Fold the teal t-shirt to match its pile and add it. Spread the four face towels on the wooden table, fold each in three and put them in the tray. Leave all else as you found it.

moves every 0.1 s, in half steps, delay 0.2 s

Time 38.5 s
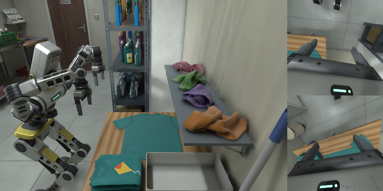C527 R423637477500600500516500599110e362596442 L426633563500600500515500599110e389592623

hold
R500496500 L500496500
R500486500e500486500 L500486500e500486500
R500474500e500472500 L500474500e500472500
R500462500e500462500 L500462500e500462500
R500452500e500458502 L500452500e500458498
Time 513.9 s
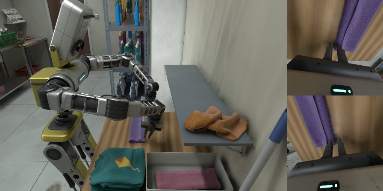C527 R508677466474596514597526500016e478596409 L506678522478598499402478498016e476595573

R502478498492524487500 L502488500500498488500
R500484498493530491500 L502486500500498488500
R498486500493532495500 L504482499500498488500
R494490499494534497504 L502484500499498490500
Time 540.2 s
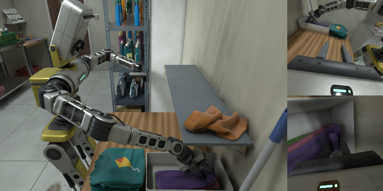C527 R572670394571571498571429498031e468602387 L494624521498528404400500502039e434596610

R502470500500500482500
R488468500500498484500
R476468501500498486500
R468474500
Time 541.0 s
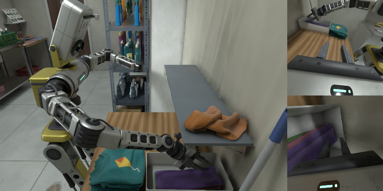C527 R568659394582557498557418499031e458600376 L494624521498528404400500502039e434596610

R460482501500500502500e475482477
R461484503499500506500
R462484501501500508500
R460484501501500506500
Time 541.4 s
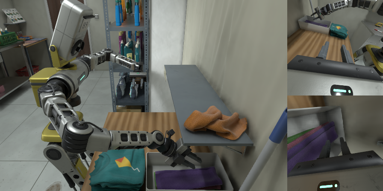C527 R558655394582558498558418499031e451598369 L494624521498528404400500502039e434596610

R460484501499500506500
R460482501499500508500
R462482501501500508500
R464484499501500506500
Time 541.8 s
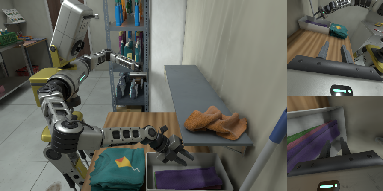C527 R550651395579562498562421499031e445594365 L494624521498528404400500502039e434596610

R468488500499500506500
R476488501499500504500
R482492502
R490496501500500502500
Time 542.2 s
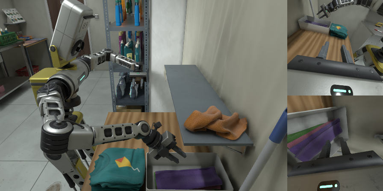C527 R542648395576566498566424499031e440592362 L494624521498528404400500502039e434596610

hold
hold
hold
R490492501504504501500
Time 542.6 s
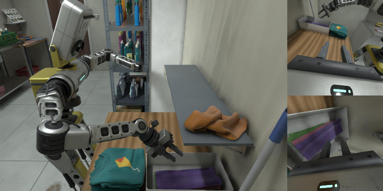C527 R539646395575567498567425499031e438592361 L494624521498528404400500502039e434596610

R477484503508508503500
R465474505512512504500
R459470509516514504503
R452466510517516506500
